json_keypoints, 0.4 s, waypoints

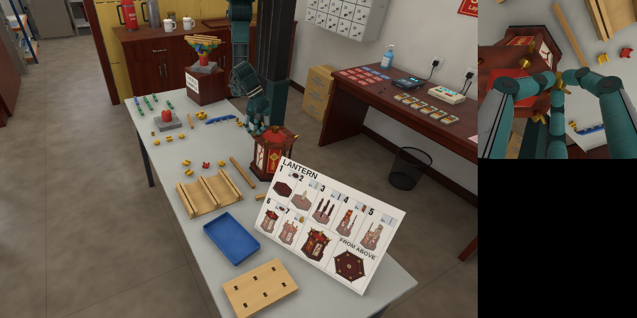R 238 445 256, 0 -1 -100, 48 -88 1, 11, tips 0 -11 151, 13 8 152, -13 7 152. Base. Camera 779 1276 896, -38 -68 -62, -88 47 2
{"arm": {"points": [238.9, 446.7, 375.9, 231.0, 458.7, 255.7, 245.8, 431.7, 256.0], "thumb": [0.0, -11.4, 151.2], "index": [13.1, 7.6, 151.7], "middle": [-12.6, 7.3, 151.8]}, "base": [0.0, 0.0, 0.000]}

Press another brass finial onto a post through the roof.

{"arm": {"points": [146.7, 506.3, 377.7, 135.1, 518.6, 257.5, 159.7, 491.9, 257.9], "thumb": [0.0, 10.4, 138.0], "index": [-16.9, -9.4, 128.7], "middle": [17.3, -8.7, 127.9]}}
